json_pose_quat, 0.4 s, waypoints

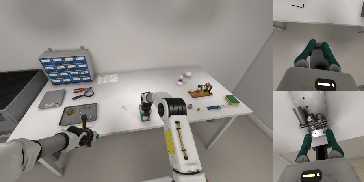R 568 -172 785, 0 0 -100, -7 -100 0, 38. L 388 150 916, 49 -11 -86, -21 -98 1, 15. Camera 27 -14 1494, 76 -13 -64, -17 -99 0
{"right": {"position": [0.568, -0.172, 0.785], "rotation": [0.000, 0.999, -0.033, 0.000], "gripper": 0.038}, "left": {"position": [0.388, 0.150, 0.916], "rotation": [0.031, 0.960, -0.102, 0.258], "gripper": 0.015}}

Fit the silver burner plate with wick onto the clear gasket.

{"right": {"position": [0.569, -0.174, 0.793], "gripper": 0.052}, "left": {"position": [0.388, 0.149, 0.916]}}
